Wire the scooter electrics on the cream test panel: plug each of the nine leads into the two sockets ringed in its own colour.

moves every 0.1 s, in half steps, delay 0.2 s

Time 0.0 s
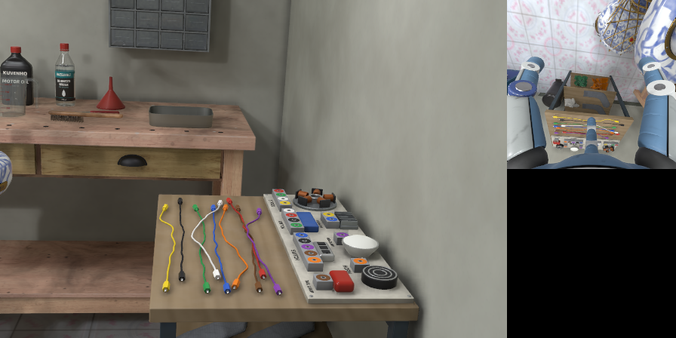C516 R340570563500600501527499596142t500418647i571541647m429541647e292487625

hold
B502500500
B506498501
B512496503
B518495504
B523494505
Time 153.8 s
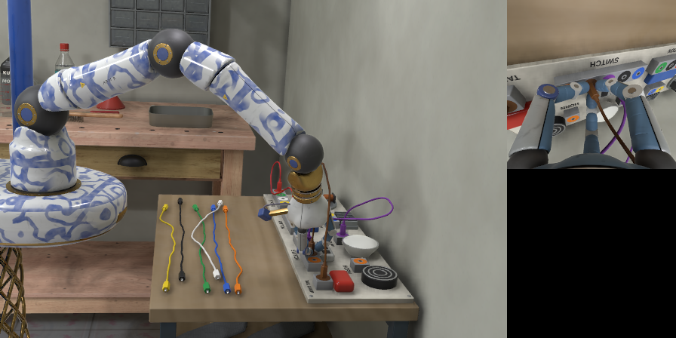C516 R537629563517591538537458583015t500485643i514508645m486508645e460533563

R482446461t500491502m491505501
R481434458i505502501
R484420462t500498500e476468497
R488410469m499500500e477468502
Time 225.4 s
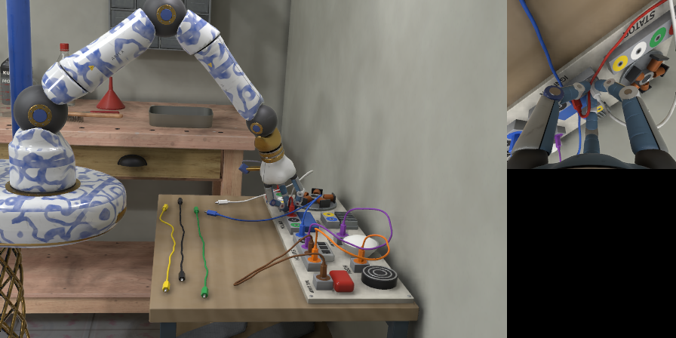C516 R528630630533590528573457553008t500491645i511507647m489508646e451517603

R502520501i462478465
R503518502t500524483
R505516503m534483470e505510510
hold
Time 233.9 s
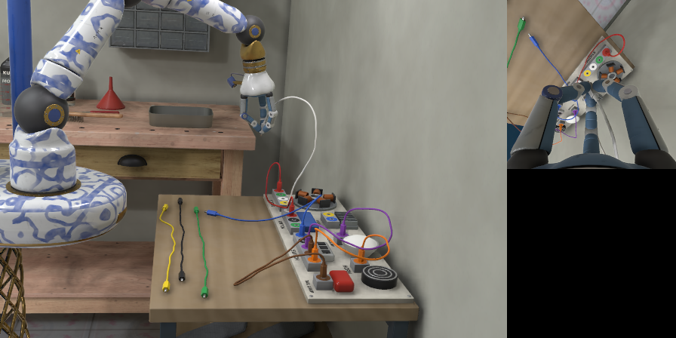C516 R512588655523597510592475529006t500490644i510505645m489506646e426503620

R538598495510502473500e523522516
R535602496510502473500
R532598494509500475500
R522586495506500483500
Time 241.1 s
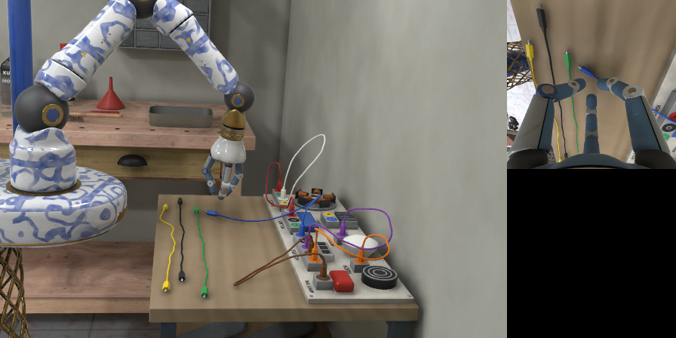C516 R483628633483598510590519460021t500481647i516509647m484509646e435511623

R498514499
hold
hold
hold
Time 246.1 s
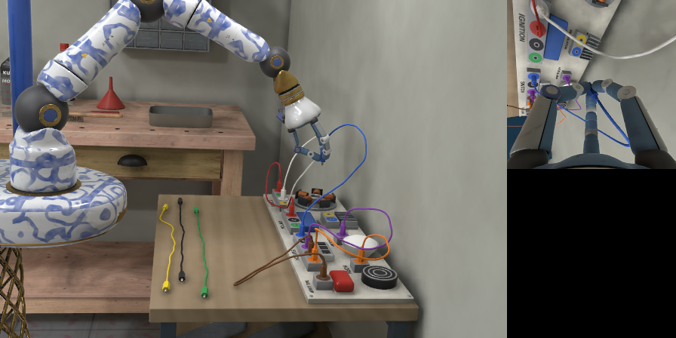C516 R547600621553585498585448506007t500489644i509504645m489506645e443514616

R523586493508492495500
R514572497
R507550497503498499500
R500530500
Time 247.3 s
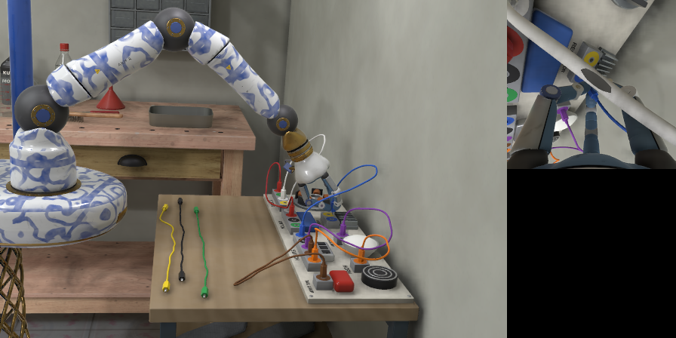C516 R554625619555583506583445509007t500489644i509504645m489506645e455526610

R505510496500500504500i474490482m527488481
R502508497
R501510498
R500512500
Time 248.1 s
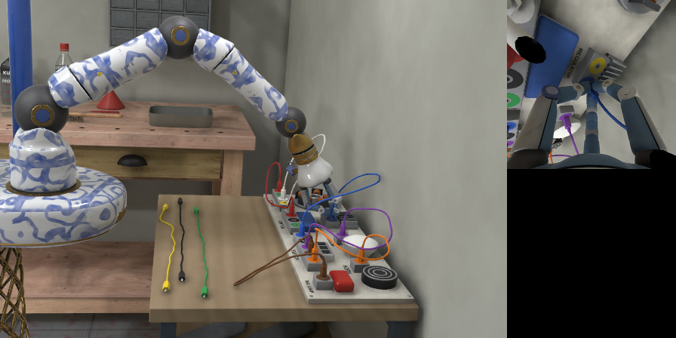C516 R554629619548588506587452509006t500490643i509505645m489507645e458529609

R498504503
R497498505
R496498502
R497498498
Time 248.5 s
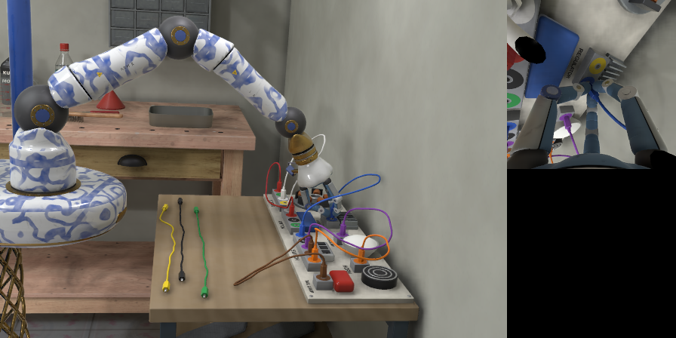C516 R554629620547588506587452509006t500490643i509505645m489507645e458529610

R500500496i473490481
R503502495
R504504498
R503506502t499513493m527486480
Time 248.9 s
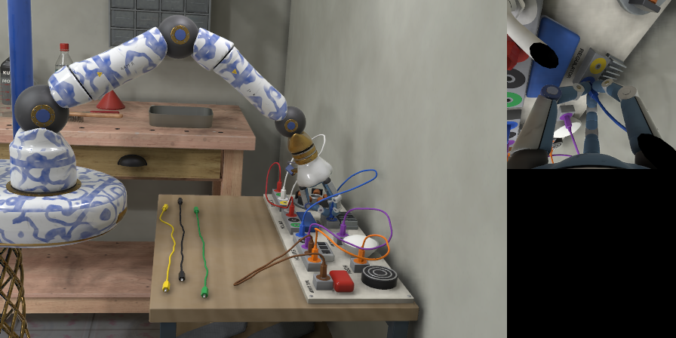C516 R554629619547588506588452509006t500490643i509505646m489507645e458529609

R502508501
R500510500
R500510500
hold
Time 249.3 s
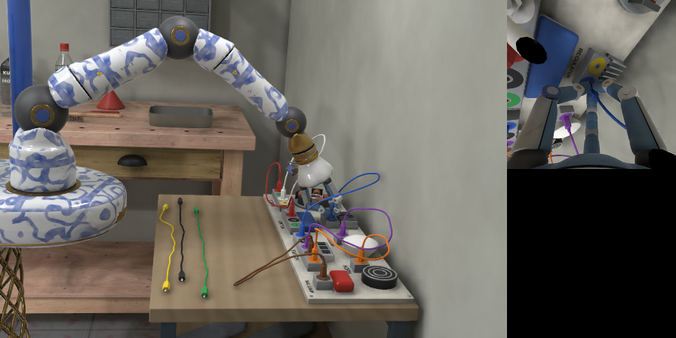C516 R554629619547588506587452509006t500491643i509505646m489507645e458529609

hold
R500502500
R500496500e497498505
R502490501t499512493i472490480e497496505
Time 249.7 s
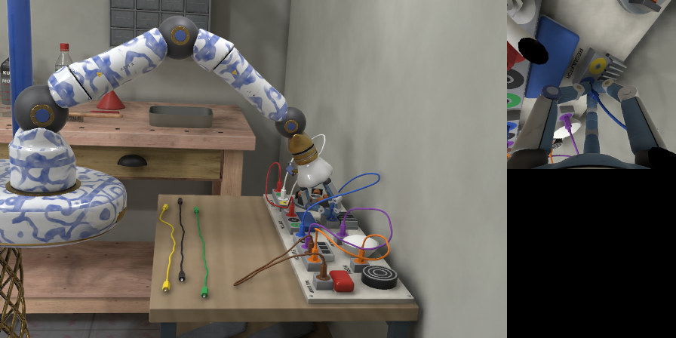C516 R554629619547588506587452509006t500491643i509505646m489507645e458529609

R502484501e496494502
R500478500e494490501
R500482500e496492500
R500490500e498496499
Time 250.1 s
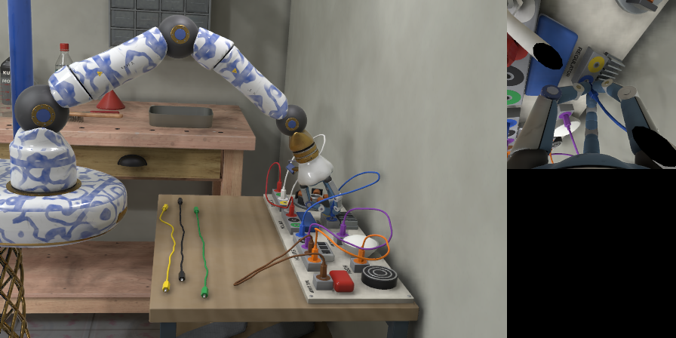C516 R554627620547588506588453509006t500490643i509505646m489506645e457528610

hold
hold
hold
hold
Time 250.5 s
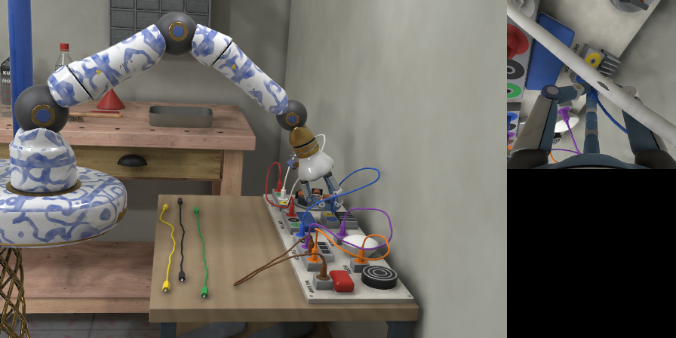C516 R554625620547588506588453509006t500490643i509505646m489506645e456527610

R501500498501492498500
R499500497502484497500
R498500496501476494500
R499500497503470492500t499512493m528487479
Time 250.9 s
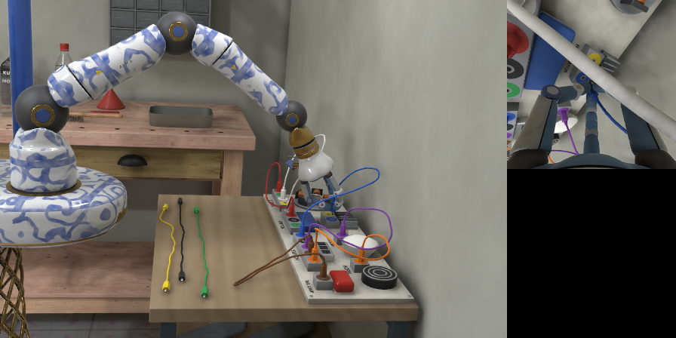C516 R554625619548587510586451513006t500490643i509505646m489506645e457526607

R502498497503466492500
R500498496503466492500
R499498497503472492500
R499500497501480494500
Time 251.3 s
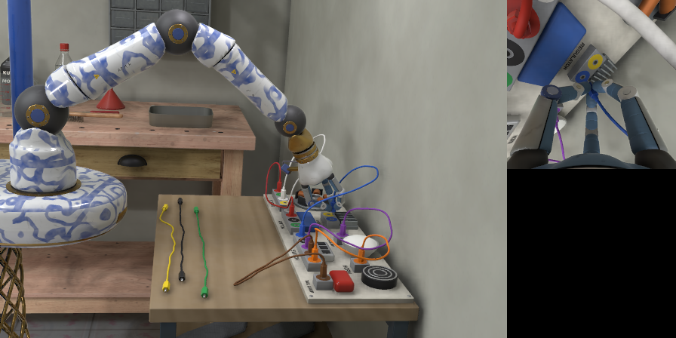C516 R555624619549584522578446533006t500490643i509505646m489507645e459525593

R500500500
hold
hold
Rt499511494
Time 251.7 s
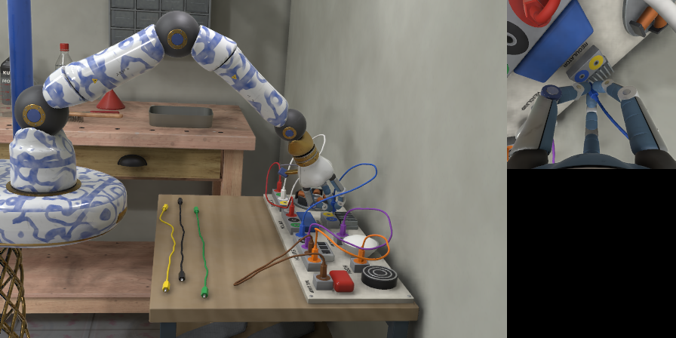C516 R555624619549583527573444539006t500490643i509505646m489507645e459526588

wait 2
R498502499499500509500
R496506500497500517500
R497508501496500518500
R497508501496500518500
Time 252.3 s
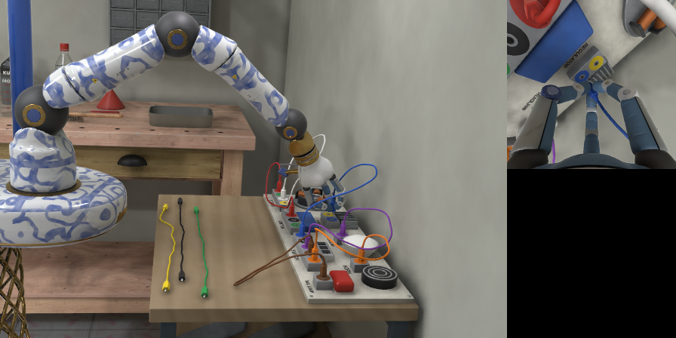C516 R554625619546585526575447539006t500490643i509505646m489507645e460527590

R501508498497500512500
R506508499
R504508498
R503506499
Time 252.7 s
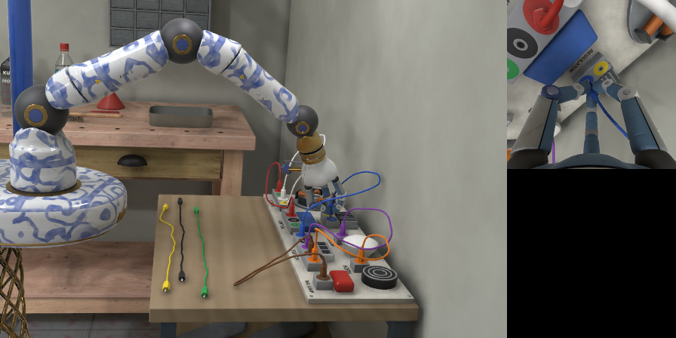C516 R554627619536590524580457541006t500490643i509505646m489507645e462531593

R500510500
R500512500
R500512500
hold
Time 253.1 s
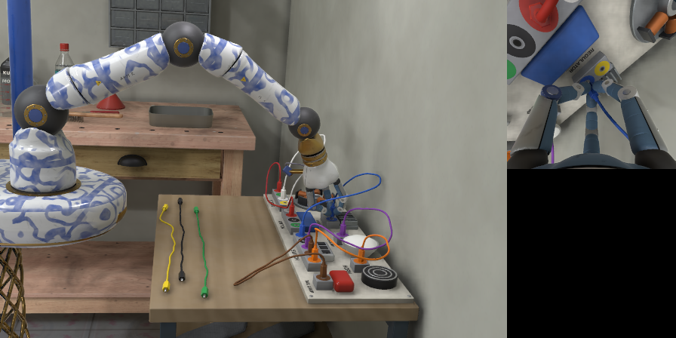C516 R554628619537590524580456541006t500490643i509505645m489507645e463532593

hold
R500514500t499517489i465486470m536482467
R502520501t499519488i463485467m537481464
R499524502t499519488
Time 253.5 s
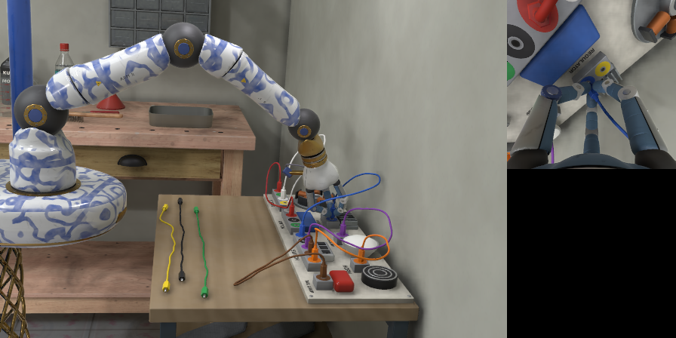C516 R555628619537590524580456541006t500490643i509505645m489507645e463532593

R499526502t499518489i463484466m536481465
R497520501t500521486i466480468m533479470
R498520499
R500520500
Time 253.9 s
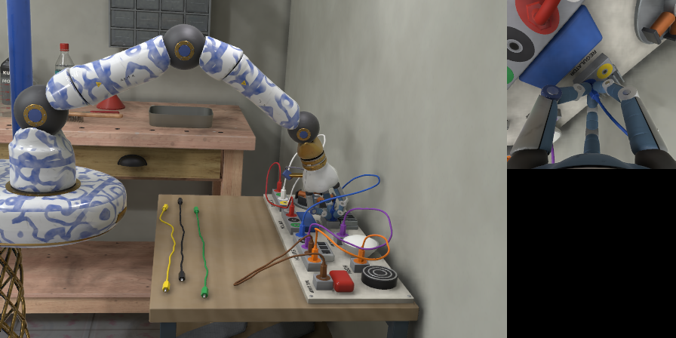C516 R554630619537590524580456540005t500492642i509506645m490508645e463533592

hold
hold
R500510500
R500502500t500516490i472484478m527483479
R500502500t500506497i489494494m510494494
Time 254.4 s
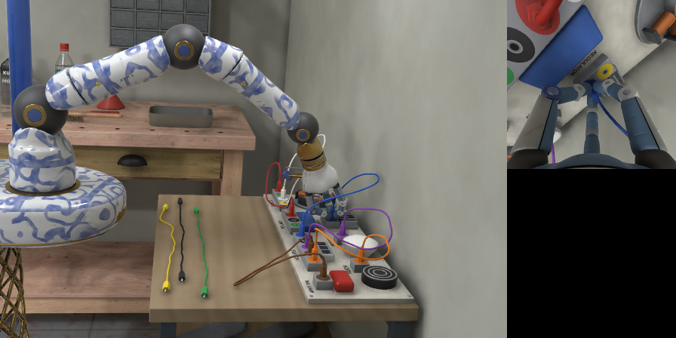C516 R554630619537590524580456540005t500492642i509506645m490508645e463533592

Rt500500499i500501500m500501500
Rt500499500i501501500m500501500
Rt500499499m499501499
Ri501500499m500500499
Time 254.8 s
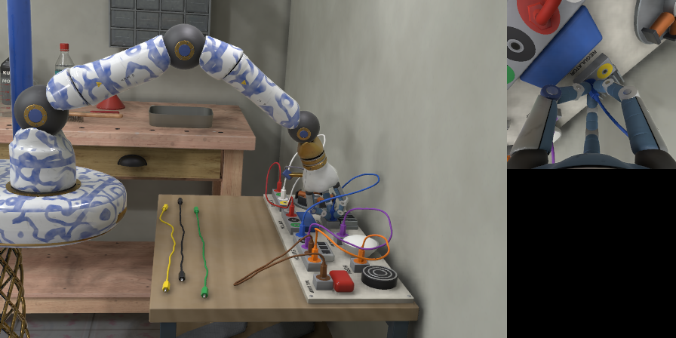C516 R554630619536590524580457541009t500490642i511507646m488509646e463532592

Rt500499500i500500499
hold
Rt500497501i502501500m498501500
R498494499
R495484497t500496500m498501500
R484470492t500488502i509505500m492503501
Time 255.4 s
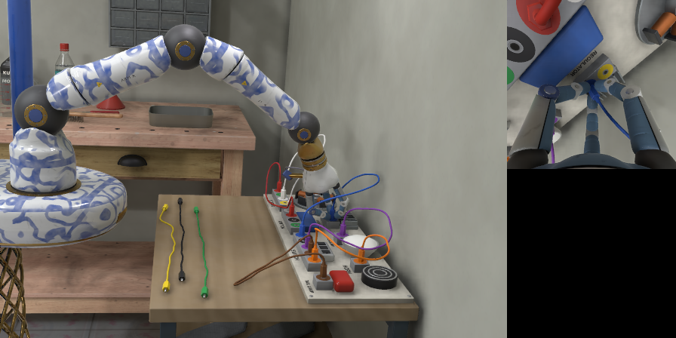C516 R554630619536590524580457541012t500488642i513507646m487510645e463532592

R473458486t500486503i511506501m490504501
R465446481t500489503i510506501m491504501
R461436480t500494502e459440494
R462420481t500497501
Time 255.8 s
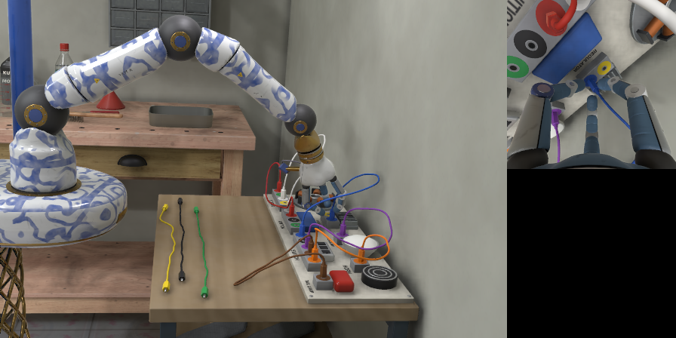C516 R550623617537590524580456540033t500476645i521512646m479513646e458523590

R470410484499498502500
R477400484498496503500
R480398483497492508500
R480396476494484513500
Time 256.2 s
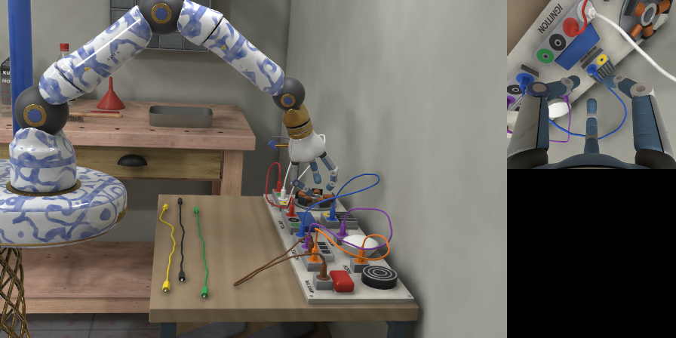C516 R543605613536590524580457541041t500472646i525514647m476515646e447511589

R477404465494476517500t500502500i497498500m501499500
R470420453493472519500t500507500i496497500m506496500
R463442442492470521500t500509500i496497500m508495500
R455468428493470519500t500504500i495497500m504498500
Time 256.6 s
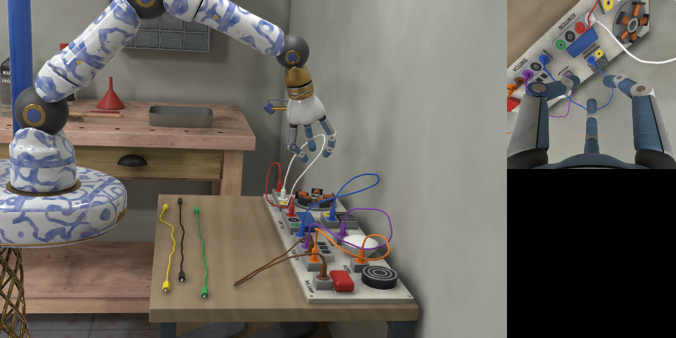C516 R537584606525594525577466553039t500472646i523514647m476514646e443507585

R448490416494470517500t500504500i495497500m504498500
R443506413492470516500t500503499i494497498m505497498
R442520415491470515500t500513494i483491491m517490491
R444536416492470514500t500502499i496498498m503498499
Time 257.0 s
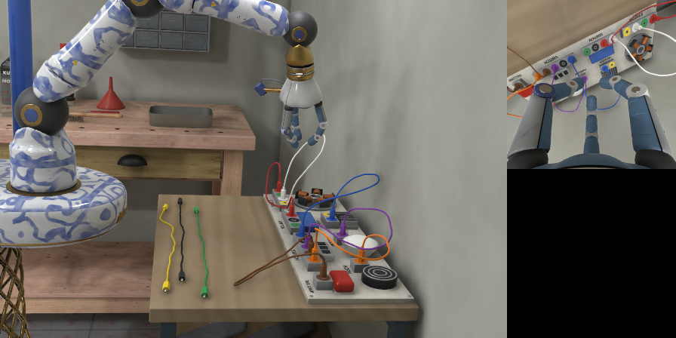C516 R526579590507597523567478571025t500480646i518510647m482511646e442506579

R447546418492470509500t500508497i488493494m510494495
R449556423490470508500t500494504i508504505m491505505
R450558429490472505500
R452562430489472503500m492505504
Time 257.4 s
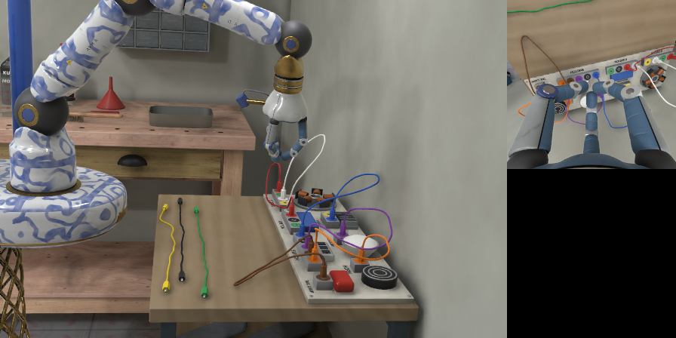C516 R514587572496598517551487585004t500488643i507504642m492505642e440505573

R452564430487472502500
R452566430484472499500t500499500
R453564431483472497500i501501500
R451564432484472495500
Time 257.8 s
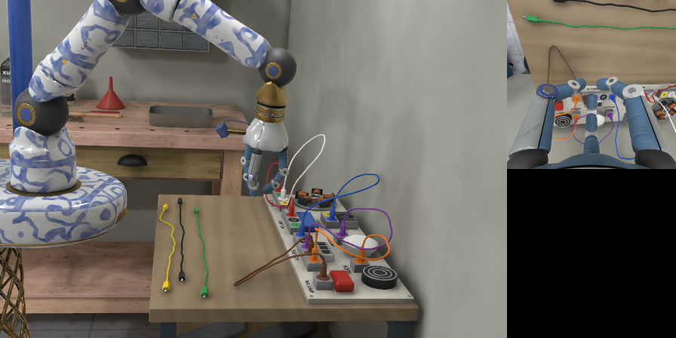C516 R503601557491599507532496595021t500482647i516509647m484509646e438505569

R451564432483472494500
R451566432480472495500
R453566435480472495500
R459564444482476496500
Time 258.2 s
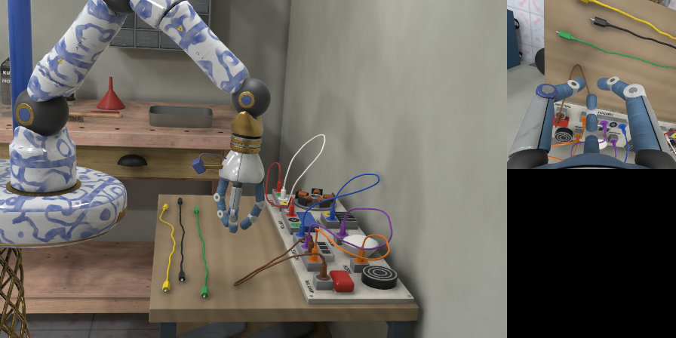C516 R493616541495600494511507599022t500481647i516510647m484510646e436504565

R466560453484480495500
R478548470489486495500
R490530486494494499500
R498514496
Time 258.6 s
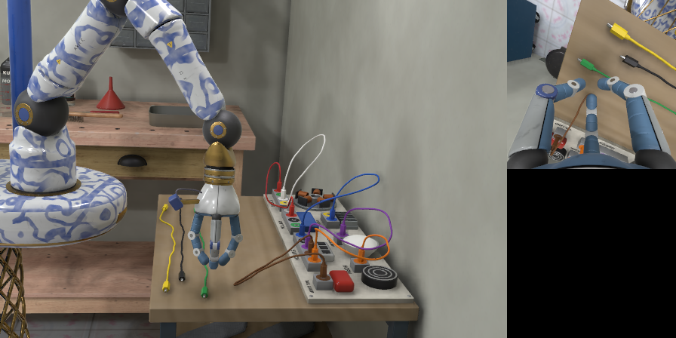C516 R485629529501598481494519598022t500481647i517510647m484510646e438506563

R500504500498500499500
hold
hold
hold
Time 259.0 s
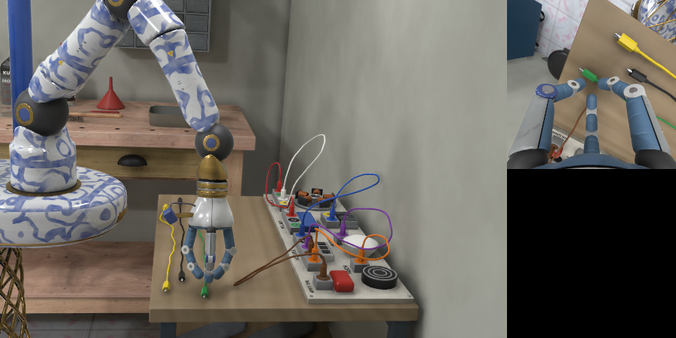C516 R484632528502598479493521598022t500481647i517510647m484510646e439507563

R494512494500510500500e511508505
R489524488500518500500
R493526489500512500500
R498522492
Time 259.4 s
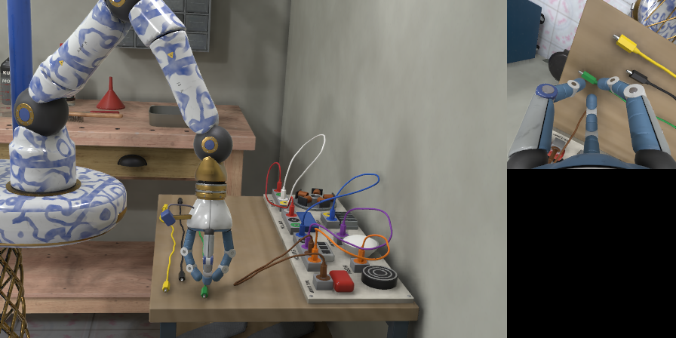C516 R483635527500598479499521598022t500481647i517510647m484510646e441509564

R501514494
R500506493
R501506491
R500508488t500500501i498499500m501499500
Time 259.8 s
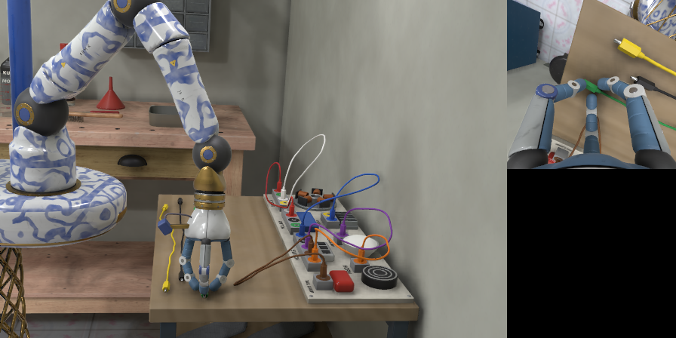C516 R483637526500598479501521598021t500483645i517510647m484510646e443511563

R499508490494500501500t500502501i496497500m503498500
R500510493490500501500t500497501
R500510496487500502500i496498500m504498500
R500510496487500502500i496498500m503498500
